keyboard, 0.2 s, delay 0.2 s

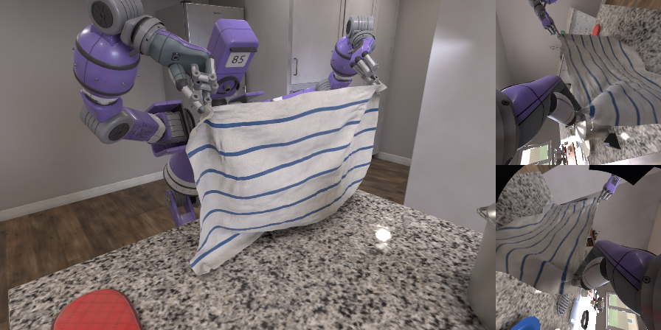R -79 82 534, 33 77 -55, 85 1 52, 0, tips 15 40 125, 16 53 126, 7 45 63, -10 43 56. L 361 81 877, 46 76 -46, 71 -1 71, 0, tips 15 -39 125, 16 -53 126, 6 -45 63, -10 -43 56. Camera 476, -1 34 94, 100 2 0

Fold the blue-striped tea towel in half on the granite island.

R> d1 r28 s3 k2 l2 L> r28 s3 k2 q1 l2
